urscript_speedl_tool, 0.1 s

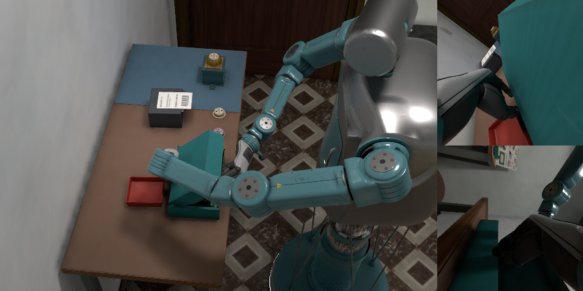R -8 1285 922, -84 45 -31, 10 -44 -89, 15, tips 16 26 125, 15 67 126, 6 44 74. L -149 1314 960, -11 99 1, -4 0 -100, 15, tips 15 -26 124, 15 -68 125, 6 -44 74. Base. Camera 2213, 0 77 63, 100 0 0

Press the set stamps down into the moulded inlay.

speedl(in_tool([-0.006, -0.040, 0.131, 0.31, 0.12, -0.29]), a=5) # right
rq_move(215) # right
set_thumb([0.000, 0.000, 0.000]) # right
set_index([0.000, 0.000, 0.000]) # right
set_middle([0.000, 0.000, 0.000]) # right
speedl(in_tool([0.000, 0.000, 0.000, 0.00, 0.00, 0.00]), a=5) # left
rq_move(214) # left
set_thumb([0.000, 0.000, 0.000]) # left
set_index([0.000, 0.000, 0.000]) # left
set_middle([0.000, 0.000, 0.000]) # left
set_base([0.000, 0.000, 0.00])
